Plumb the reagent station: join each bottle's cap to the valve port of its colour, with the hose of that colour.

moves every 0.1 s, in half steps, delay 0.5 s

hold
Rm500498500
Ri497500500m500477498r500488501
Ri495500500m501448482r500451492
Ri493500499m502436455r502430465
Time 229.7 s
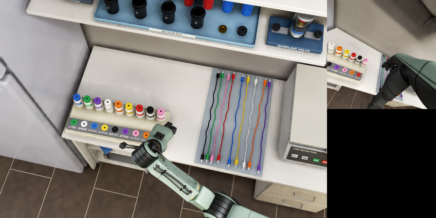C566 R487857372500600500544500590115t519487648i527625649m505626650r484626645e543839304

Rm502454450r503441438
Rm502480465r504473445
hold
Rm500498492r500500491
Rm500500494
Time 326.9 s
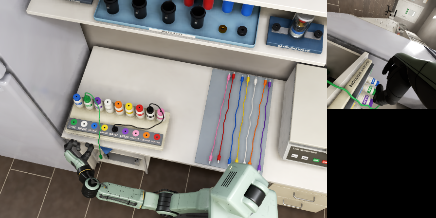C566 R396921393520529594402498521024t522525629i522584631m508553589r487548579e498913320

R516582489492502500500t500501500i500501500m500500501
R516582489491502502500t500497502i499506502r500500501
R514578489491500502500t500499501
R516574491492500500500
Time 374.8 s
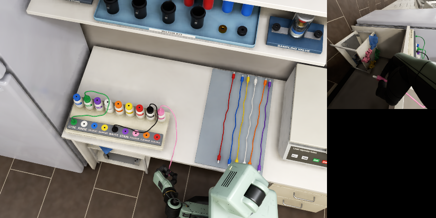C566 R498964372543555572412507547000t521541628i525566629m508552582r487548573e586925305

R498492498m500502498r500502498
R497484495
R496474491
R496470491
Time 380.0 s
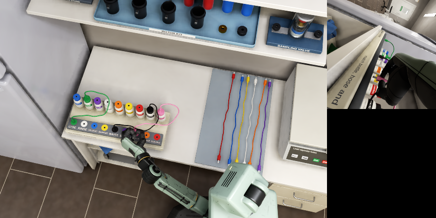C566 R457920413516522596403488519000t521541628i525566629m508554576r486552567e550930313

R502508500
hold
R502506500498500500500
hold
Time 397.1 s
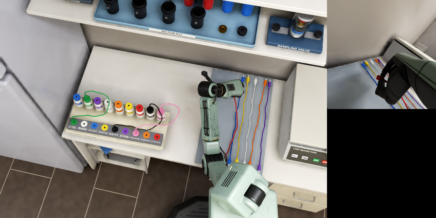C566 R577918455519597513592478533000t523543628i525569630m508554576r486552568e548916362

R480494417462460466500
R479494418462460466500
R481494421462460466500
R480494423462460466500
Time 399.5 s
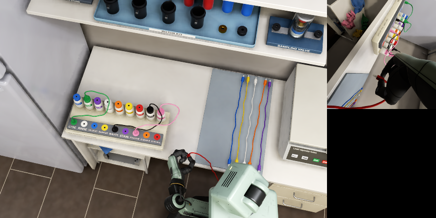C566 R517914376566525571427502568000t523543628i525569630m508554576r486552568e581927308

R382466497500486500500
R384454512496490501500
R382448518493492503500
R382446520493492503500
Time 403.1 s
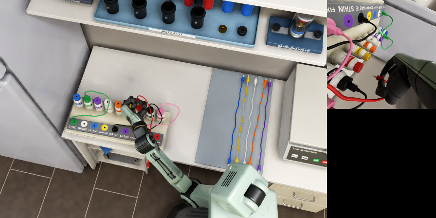C566 R463892438534523591406502535000t523542629i527568632m508555573r487553565e526924333

Rr500499501
hold
hold
hold
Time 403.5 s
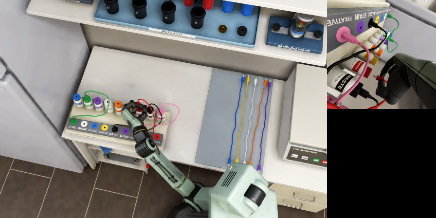C566 R463900437534522591406502535000t522542629i526568632m508555575r487552566e530926330

hold
hold
hold
hold
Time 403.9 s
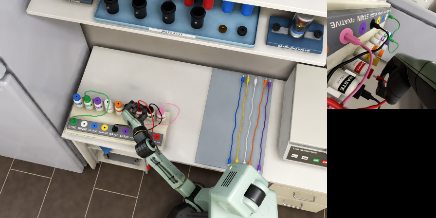C566 R463901437534522591406502535000t522542629i524568632m508554575r487551567e530926330

hold
hold
R500504500500500502500
R500506498497500504500
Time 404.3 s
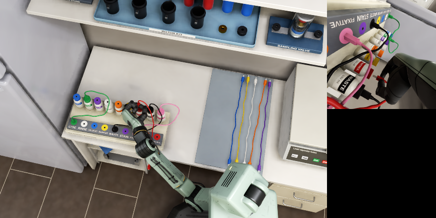C566 R463901437534522591406502535000t522543629i524568632m508554575r487551567e530926330

R500510498t501514493i504484490
R500512500
R500510500
R500508500t501515492i504483489
Rt501518490i504480486
Rt502520488i505478484
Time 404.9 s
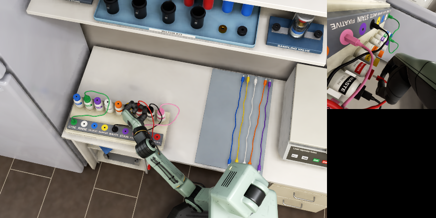C566 R463902437534524591406501535000t522543629i524568632m508554575r487551567e531926329

R502504500t503523487i506476482
Rt503525485i505474480
Rt503526484i506473479
Rt504526484
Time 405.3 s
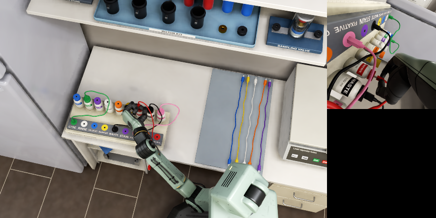C566 R462903437534524591406500535000t522543629i524568632m508554575r487551567e531926329

hold
hold
hold
R502506500500500502500
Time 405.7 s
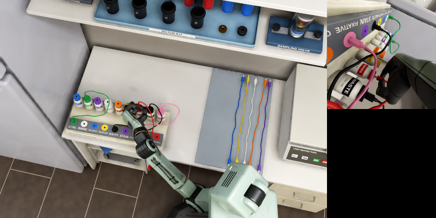C566 R463904437534524591406500535000t522543629i524568632m508554575r487551567e531926329

R502512500
R502516500499500504500
R504518503501500504500
R504520503499500504500
R504524503499500504500
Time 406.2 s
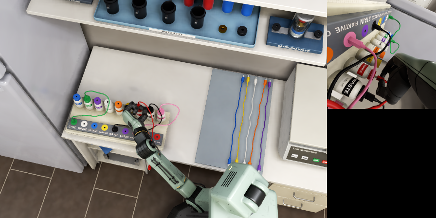C566 R463904437534524591406500535000t522543629i524568632m508554575r487551567e531926329

R506528503499500504500
R506532503
R505530505500502502500
R506530503
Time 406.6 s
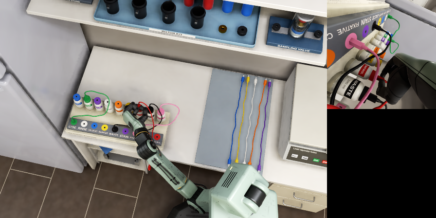C566 R463905437533524591406496535000t521543628i524569632m508554575r487551567e533927328

R506526503
R504520503497500495500
R502512502495500493500
R502506502496500491500
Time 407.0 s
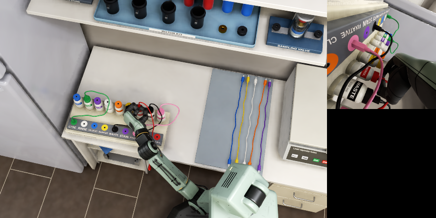C566 R463907437532525592407492535000t519544628i524569633m508554575r487551567e534927327

R502506502
hold
R502506500
hold
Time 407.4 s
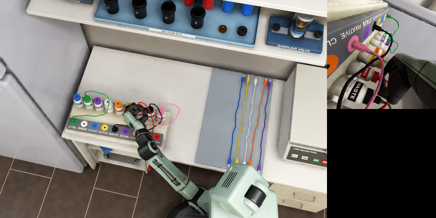C566 R463907437532525591406493535000t519544628i524569633m508554575r487551567e534927327

R500500502500500500500
hold
hold
hold
R500500500
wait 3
Rt506525485i506474481
R500502500t502513494i502486492
R502504500500500498500t500499500i500499500
Ri501500500
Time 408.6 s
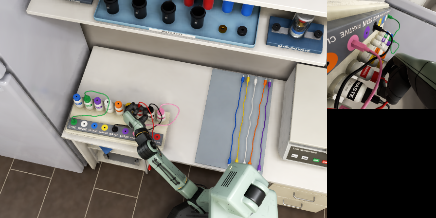C566 R463906437533525591406495535000t520543628i524569633m508554575r487551567e533927328

R502506502t500499500i500501500
R504504503t500499500
Rt500498500i500502500
Rt501494500i500505499m500500501r500499501
Rt501492500i499509498m500499506r500498506
Rt502495500i499508497m500498509
Rt502499501i500502499m500498509r500499507
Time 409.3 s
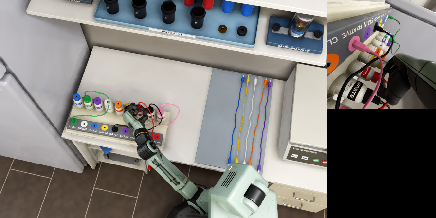C566 R463907437533525591406496535001t519542628i524571633m508554575r487551567e533927327

Rm500500507r500499507
R498498500t501501500m500500505
R496496497
R497496493i499499500m500500502r500500501
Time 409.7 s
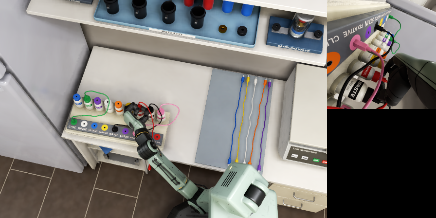C566 R463907437533525591406496535012t521535628i523579631m508553581r487549572e533927327

R497494483r500500501
R495490473i500499500
R494488468
R494492470
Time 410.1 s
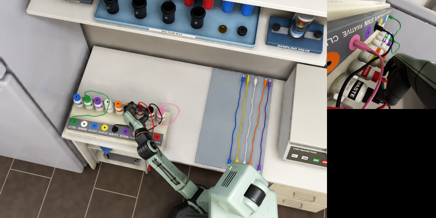C566 R463907437533525591406496535010t522536629i524578631m508552589r487548579e533927328

R496496481
hold
hold
R500500498t500499500i500501500
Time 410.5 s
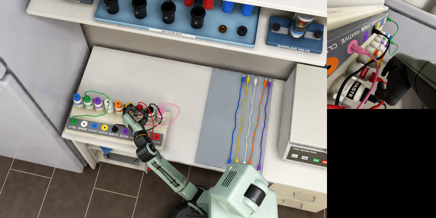C566 R462905432533525591406496535009t522536628i524577631m508552589r487548580e533927326

R498498491t500496500i499504499
R495498483t500492501i499507499
R495496473t500490501i499510500
R493494462t499489502i498511502
R487490440t497489507i497511508
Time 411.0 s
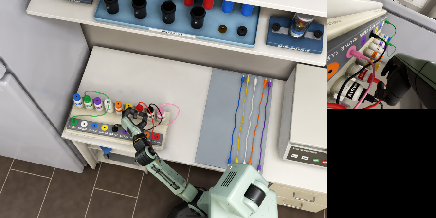C566 R461904430533525591406496535009t522536628i524577631m508552589r487548580e534927325

R482488417t496491509i498507509
R479486398i499504507
R478486392t497498503
R482486407
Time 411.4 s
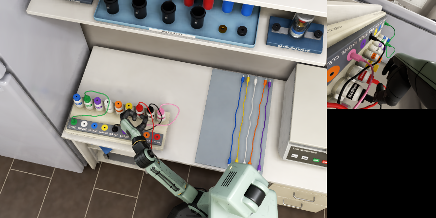C566 R460904425533525591406496535023t522527629i523585630m508553590r487548580e534928323

R485490430t500500501
R491496464t503500500
R498498489
R500500500
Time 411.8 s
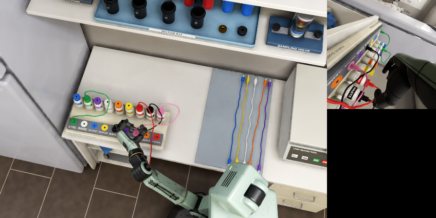C566 R456901406532525591406496534038t518517638i520595640m508553590r487548580e535928317

hold
R500502498t500501497i500499497
R504512491498500500500t501505491i501496491
R509524477496498499500t502508491i502493491
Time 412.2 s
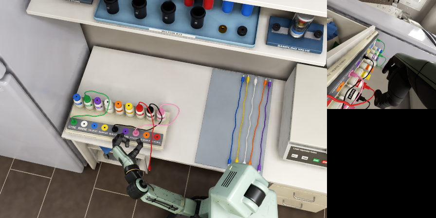C566 R454899393533525591406496535038t519517639i520595640m508553590r487548580e534928315

R519546457494496501500t502510494i502491494
R526566442491496502500t500503501i500498500
R528576440490496500500t501508498i502491496m500500497r500500498
R527582446490494500500t500497499i500497499m499500500r500500501
R524588462489494502500t501499498i501497499m500500501r500500501
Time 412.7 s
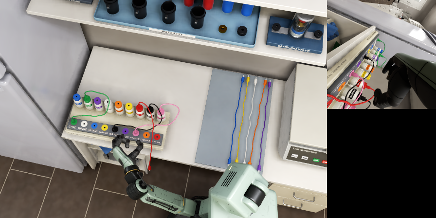C566 R454901392533526591406497535033t521520633i521592634m508553590r487548580e536929314

R523588476489496502500t500499500r500500501
R522586484490496500500t500504499i500496499m501500500r500500499
R519586487490496500500t501514496i502486495m500500497r500500497
R518588489490496500500t500502500i500501501m499500500r500499500
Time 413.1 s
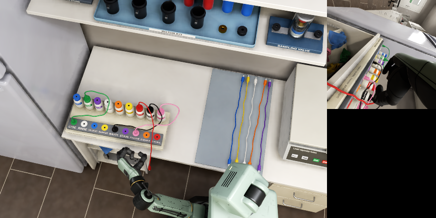C566 R460916379529532590405498531020t522529630i523583629m508553588r487549579e552930311

R520586490489496502500i499505502m500500501r500500501
R520582490491494502500m500500502
R518574489492494500500
R512556492494496501500
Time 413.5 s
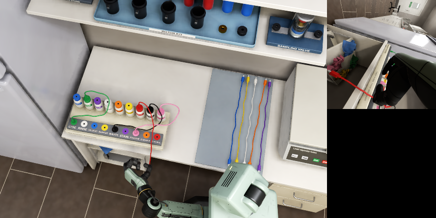C566 R464935374525538589404499528018t522529628i523580629m508553589r487548579e564930310

R507536495496498501500
R503516496
R500504498
hold
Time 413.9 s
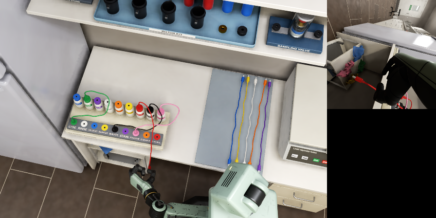C566 R468954372522544587403500524017t522531629i523582630m508552590r487548580e572929309

hold
R503506505
R504516509498500500500
R507524516
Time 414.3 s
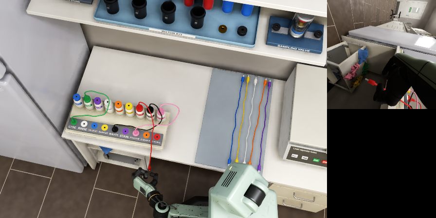C566 R470961371521546586403500523018t522530629i523582630m508552590r487548580e573929309

R508528520498498500500
R508522520498498500500
R506512520
R504508521
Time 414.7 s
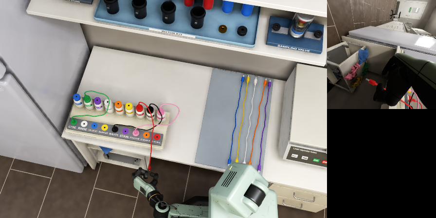C566 R470963371521547586403501523018t522530629i523582630m508552590r487548580e574929308

R504506521
R503502517
R502502511
hold
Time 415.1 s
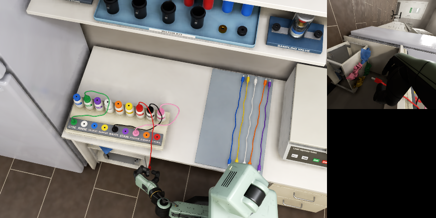C566 R472968376520548585403501522018t522530629i523582630m508552590r487548580e574928307

hold
hold
Rt500503500i500497500
Rt500505500i501495500
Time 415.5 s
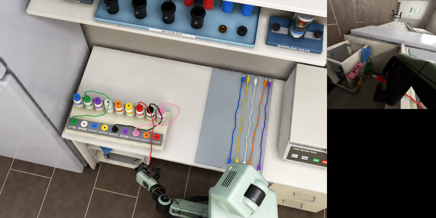C566 R472969380520548585403501522018t522530629i523582630m508552590r487548580e574928306

hold
Rt500503500i501495500
Ri500495500
Rt500501500i500495500
Rt500502500i500495500
Rt500503500i501495500
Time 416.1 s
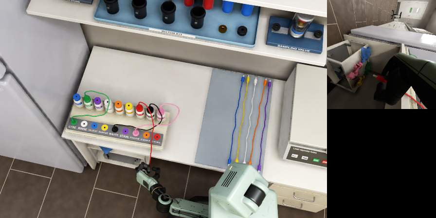C566 R473969380520548585402501522012t522534629i524578630m508552590r487548580e574928306

Rt500504500i501495500
Ri501495500
Rt500503498i500496498m500500499
Rt501513493i502487492m500500497r500500497
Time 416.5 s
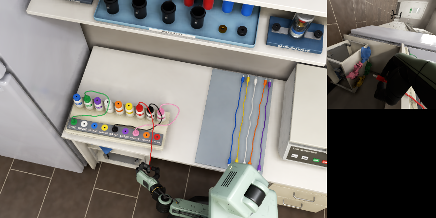C566 R473969380520548585403501522007t522536629i524572630m508552590r487548580e574928306

Rt503522487i504480485m500500496r500500496
Rt504524486i505478484m500500496
Rt504525487i505477485m500500496r500500497
Rm500500496r500500497
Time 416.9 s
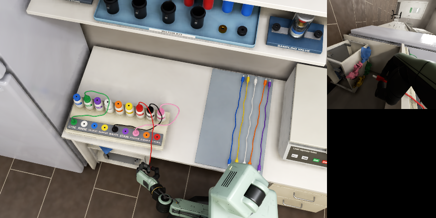C566 R473969380520548585403501522003t522538629i525569631m508552590r487548580e574928306

Rm500500496r500500497
Ri505476484m500500496r500501497
Ri505476483m500500496r500501497
hold
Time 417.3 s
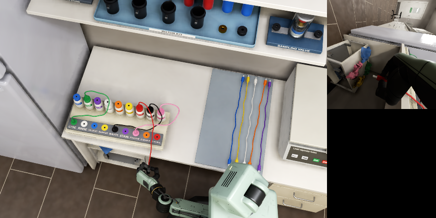C566 R473969380520548585403501522000t522541627i525567629m508553585r487548576e574928306

Rm500501497r500501497
hold
R500492498
R499480494m500501499r500501498
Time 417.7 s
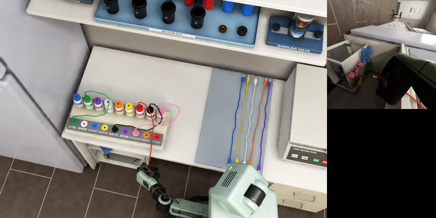C566 R473969380520548585403501522000t521542627i525567630m508553579r487549572e574928306

R498470489
R498468489
R498474491
hold
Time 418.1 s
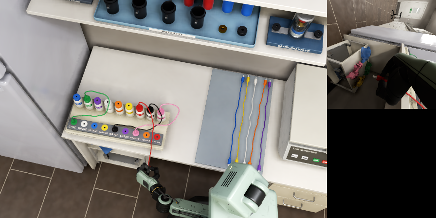C566 R473968379520548585402501522000t521542627i525567630m508554576r487550569e574928306

hold
hold
R500482500502500500500
R500462498504500501500
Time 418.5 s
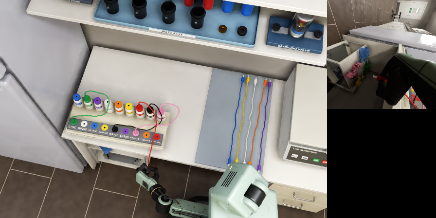C566 R472962377520548585402501522000t521542627i525567630m508554576r487551567e575928306

R503432496508500502500
R505408495510500502500
R506392499511500504500
R507386505513500505500
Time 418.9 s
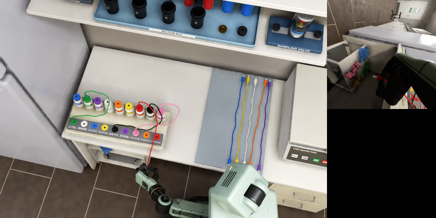C566 R472960377520547586402501522000t521542627i525567630m508554576r487551567e575928306

R511386516516500503500
R515388527516500503500
R519390536513500505500
R519392538513500505500
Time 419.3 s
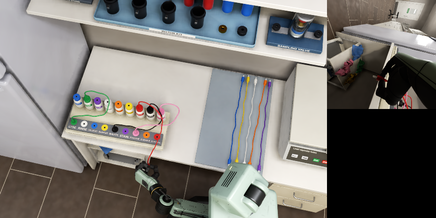C566 R473941377518542589402497522000t521542627i525567630m508554576r487551567e576928307

R517404538514500503500
R517422538514500503500
R514450542512502502500t505523487i505476482r500501500
R512478541508502502500
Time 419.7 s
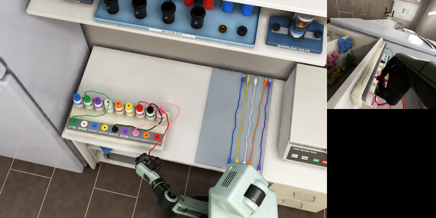C566 R476916382517534593402492521000t521542627i525567630m508554576r487551567e573929306

R510494534
R506498524
R502500513
hold
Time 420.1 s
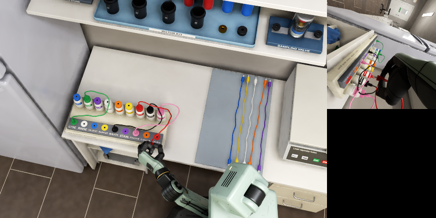C566 R480899391516526595403488520000t521542627i525567630m508554576r487551567e568929305

hold
hold
R500504498
R500514500t505523488e502516498
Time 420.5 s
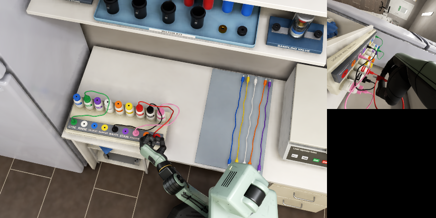C566 R481898397516525596403488520000t522541627i525567630m508554576r487552567e566930305

R500526500e500528500
R500526500e498530500
R500512500e500516500
Re500504500
hold
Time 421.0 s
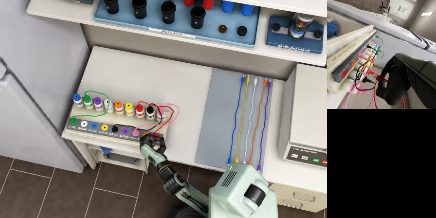C566 R481899396516524596403487520000t522541627i525567630m508554576r487552567e566931304

hold
R502514500
R502528500
R502544500500498500500
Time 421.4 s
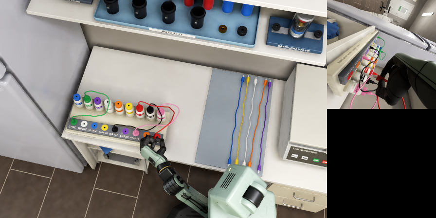C566 R481903397516524596403487520000t522541627i525567630m508554576r487552567e566935305

R500556502
R502556509
R503550517
R505536525
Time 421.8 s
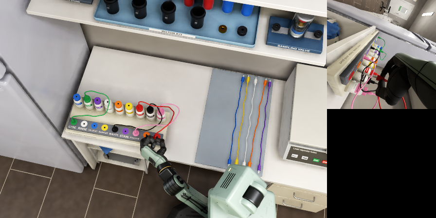C566 R481906397517524596403488520000t522541627i525567630m508554576r487552567e568934304

R508520532
R508510534
R506504532
R504502523
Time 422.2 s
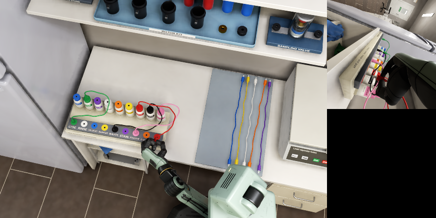C566 R481917399516524596403488519000t522541627i525567630m508554576r487552567e573933300

R503500515
hold
hold
hold
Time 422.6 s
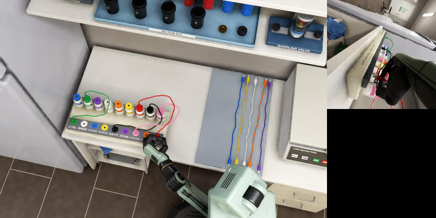C566 R483920406516524596403488519000t522541627i525567630m508554576r487552567e570933299

hold
R500504500
R500508500500500498500t506523489
R500510500
